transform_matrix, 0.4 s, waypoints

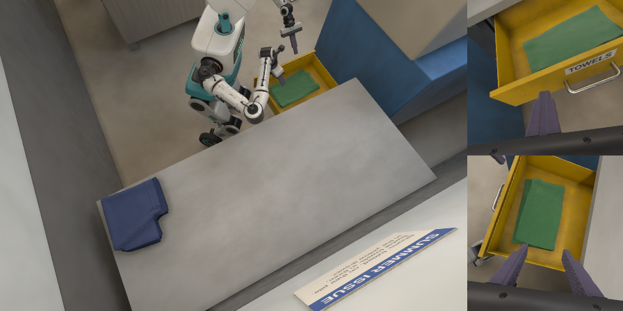R 385 -33 912, 31 21 -93, 76 -64 11, 68. L 440 317 761, 47 -45 -76, -82 -54 -19, 0. Base. Camera 420 -951 2154, -11 31 -94, 96 28 -2
right matrix: 0.567 0.764 0.308 0.385 0.743 -0.635 0.210 -0.033 0.356 0.110 -0.928 0.912; gripper: 0.068
left matrix: 0.329 -0.819 0.471 0.440 -0.709 -0.543 -0.449 0.317 0.623 -0.187 -0.759 0.761; gripper: 0.000
base: 0.000 0.000 0.000

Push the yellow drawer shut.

right matrix: 0.544 0.771 0.330 0.386 0.752 -0.623 0.215 -0.045 0.371 0.131 -0.919 0.921
left matrix: 0.425 -0.712 0.559 0.444 -0.576 -0.689 -0.440 0.313 0.698 -0.136 -0.703 0.723
